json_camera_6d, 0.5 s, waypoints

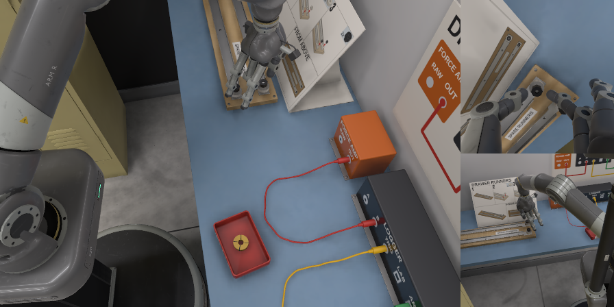R 93 -213 995, 5 51 86, -71 62 -33, 35, tips 0 -30 175, 30 105 171, 0 28 178, -30 105 171. Camera 820, -5 -51 -86
{"arm": {"position": [0.093, -0.213, 0.995], "rotation": [0.698, 0.596, -0.398, -0.715, 0.617, -0.330], "gripper": 0.035, "thumb": [0.000, -0.030, 0.175], "index": [0.030, 0.105, 0.171], "middle": [0.000, 0.028, 0.178], "ring": [-0.030, 0.105, 0.171]}}

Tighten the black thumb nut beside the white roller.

{"arm": {"position": [0.043, -0.252, 0.916], "rotation": [0.699, 0.595, -0.397, -0.714, 0.617, -0.331], "gripper": 0.040, "thumb": [0.000, -0.033, 0.176], "index": [0.030, 0.123, 0.158], "middle": [0.000, 0.030, 0.178], "ring": [-0.030, 0.124, 0.158]}}
